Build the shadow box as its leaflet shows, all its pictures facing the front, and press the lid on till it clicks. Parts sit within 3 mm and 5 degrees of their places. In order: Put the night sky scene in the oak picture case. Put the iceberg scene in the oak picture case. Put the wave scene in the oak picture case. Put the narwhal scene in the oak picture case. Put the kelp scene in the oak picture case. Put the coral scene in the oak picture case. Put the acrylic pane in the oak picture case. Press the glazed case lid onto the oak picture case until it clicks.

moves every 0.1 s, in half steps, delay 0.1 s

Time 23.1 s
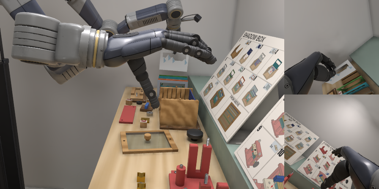C519 R520530356570571508570429508096t515488623i521606624m504606625r487607622l472604602e452536417 L547545559502599510485511402000t515459624i523446626m506446625r490457556l478458551e468525537

L498478473500524500500
L499492457500532500500
L499500441500536500500
L501498431500536500500
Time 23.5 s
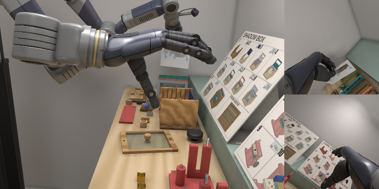C519 R520530356570571508570429508096t515488623i521606624m504606625r487607622l472604602e452536417 L547541552504599510465511407000t515459624i523446626m506446625r490457556l478458551e466527537

L502498425500534500500
L500500425500534500500
L500500425498536500500e493508495
L502498425498536500500
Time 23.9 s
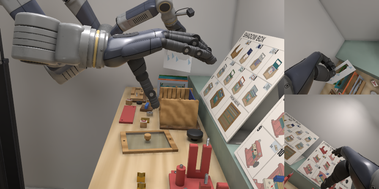C519 R520530356570571508570429508096t515488623i521606624m504606625r487607622l472604602e452536417 L548541535506599509441511420000t515459624i523446626m506446625r490457556l478458551e464530534

L501498427500534500500
L499500427500534500500
L499498427498536500500
L502498425498536500500
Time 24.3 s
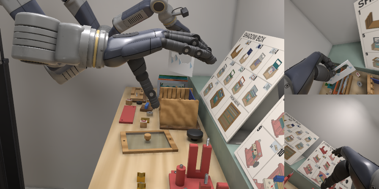C519 R520530356570571508570429508096t515488623i521606624m504606625r487607622l472604602e452536417 L548541518508599507422511438000t515459624i523446626m506446625r490457556l478458551e463531532

L501500427500534498500t501487495m500506497
L499500427500534498500
L499498427498536500500e509494495
L502498425498536500500
